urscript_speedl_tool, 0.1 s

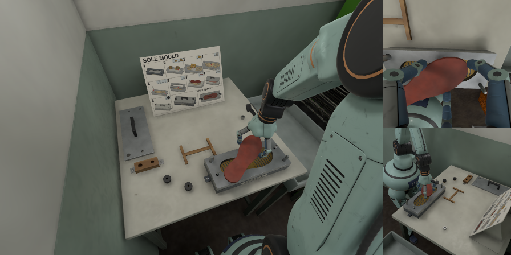R 243 553 386, 0 100 2, 99 0 -16, 88, tips 0 -52 147, 44 25 147, -45 25 147. Base. Head -19 50. Camera 1526, 0 76 65, 100 0 0

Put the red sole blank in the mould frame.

speedl(in_tool([0.012, 0.133, 0.057, -0.04, 0.02, 1.26]), a=5)
rq_move(124)
set_thumb([0.000, 0.000, 0.000])
set_index([0.000, 0.000, 0.000])
set_middle([0.000, 0.000, 0.000])
set_base([0.000, 0.000, 0.00])
set_head([0.00, 0.00])
